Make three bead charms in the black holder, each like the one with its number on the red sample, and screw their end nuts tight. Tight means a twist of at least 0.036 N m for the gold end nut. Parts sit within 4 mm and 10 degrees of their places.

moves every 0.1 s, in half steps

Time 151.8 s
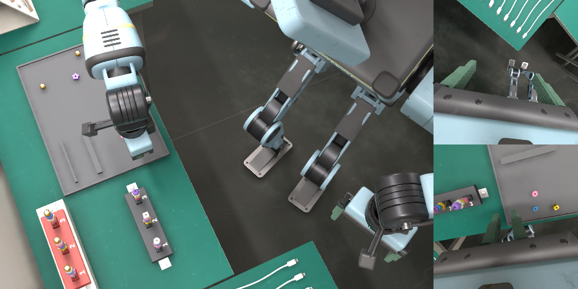C568 R466809374500600499457501590022e452737445 L579767313500600500422500563110e654704327

R495548594
R495550585
R497544563
R499536539
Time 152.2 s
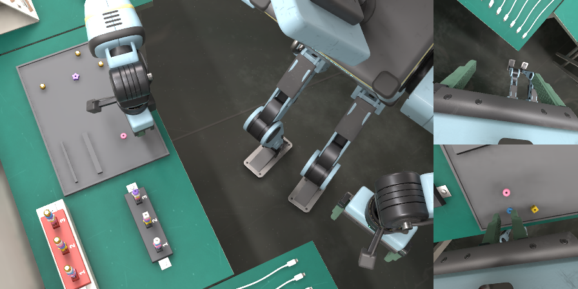C568 R466819390500600499457501590022e448743462 L579767313500600500422500563110e654704327

R500522518
hold
hold
hold
R500510500
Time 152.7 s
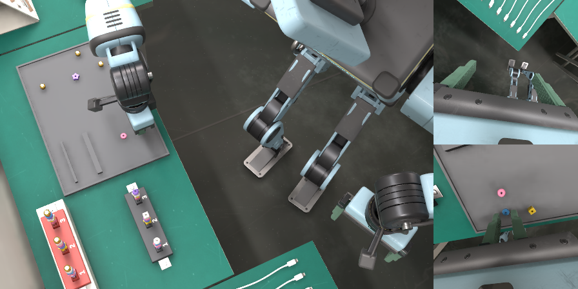C568 R466820392500600500457500590022e448744463 L579767313501600500422500563110e654704327

R502520500e500502490
R502522500 Le500502498
R498518500
R500514502
